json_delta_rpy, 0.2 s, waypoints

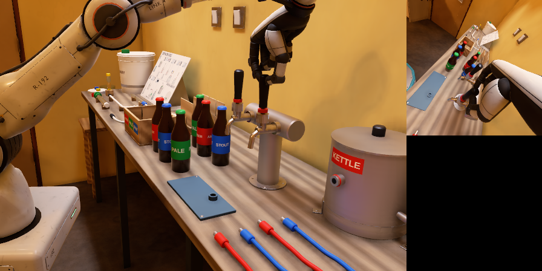R 664 181 307, 0 0 -100, -28 96 0, 10, tips 25 44 154, 25 87 156, 9 62 91, -14 58 82, -31 59 73. Base. Camera 449 -704 467, 7 95 -31, 100 -6 1

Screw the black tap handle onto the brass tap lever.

{"arm": {"position": {"x": -0.3, "y": -1.5, "z": 0.0}, "rotation": {"roll": 0.0, "pitch": 0.0, "yaw": -22.7}, "grip": 0.00, "thumb": {"thumb_x": 1.0, "thumb_y": 9.3, "thumb_z": -3.6}, "index": {"index_x": 1.7, "index_y": -9.6, "index_z": -4.4}, "middle": {"middle_x": 0.0, "middle_y": 0.6, "middle_z": -1.4}, "ring": {"ring_x": -0.6, "ring_y": 3.2, "ring_z": -2.9}, "little": {"little_x": 0.3, "little_y": 0.3, "little_z": -1.1}}, "base": {"forward": -0.6, "left": 0.0, "turn_left": 0.0}}
